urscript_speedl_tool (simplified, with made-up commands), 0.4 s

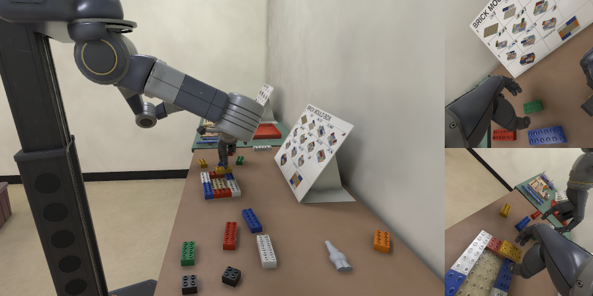R -5 393 977, 1 100 3, -13 -3 99, 48, tips 15 14 124, 23 77 126, 6 77 125, -10 42 58, -22 40 53. L 58 358 1139, 0 100 0, -100 0 -4, 58, tips 15 -10 124, 23 -83 125, 6 -83 125, -10 -40 66, -21 -39 59. Base. Camera 465, -1 32 95, 100 3 0

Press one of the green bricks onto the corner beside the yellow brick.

right: speedl(in_tool([-0.074, -0.204, -0.033, 0.01, 0.00, 0.67]), a=5)
right: rq_move(99)
right: set_thumb([0.000, 0.003, 0.000])
right: set_index([0.000, 0.000, 0.000])
right: set_middle([0.003, 0.001, 0.000])
right: set_ring([0.000, -0.002, 0.011])
right: set_little([0.001, -0.003, 0.011])
left: speedl(in_tool([0.001, 0.000, 0.000, 0.00, 0.00, 0.00]), a=5)
left: rq_move(101)
left: set_thumb([0.000, 0.000, 0.000])
left: set_index([0.000, 0.000, 0.000])
left: set_middle([0.000, 0.000, 0.000])
left: set_ring([0.000, 0.000, 0.000])
left: set_little([0.000, 0.000, 0.000])
set_base([0.000, 0.000, 0.000])
